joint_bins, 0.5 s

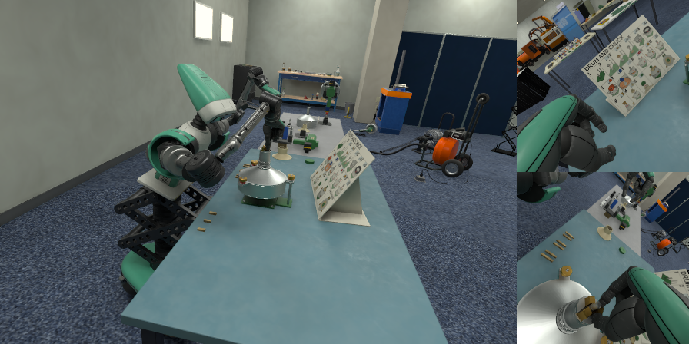R joints 121 46 -58 101 121 -90 -22, 471 -89 244, 3 2 -100, 3 100 2, 1, tips 15 35 124, 16 57 125, 7 45 63, -10 43 55, -22 42 51. L joints 144 84 -62 117 107 -98 31, 416 302 312, 12 -13 -98, -97 19 -14, 11, tips 15 -28 125, 15 -66 125, 7 -43 74, -10 -40 66, -21 -39 60. Torso joints 79. Base. Camera 651 -1261 598, -17 91 -37, 97 21 8

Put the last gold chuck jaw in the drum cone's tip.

127 129 128 130 128 129 128 11 127 115 131 126 141 132 128 128 128 128 128 128 128 128 128 128 128 128 128 128 128 128 30 128 128 128 128 128 128 128 128 128 128 128 128 128 128 128 128 128 128 128
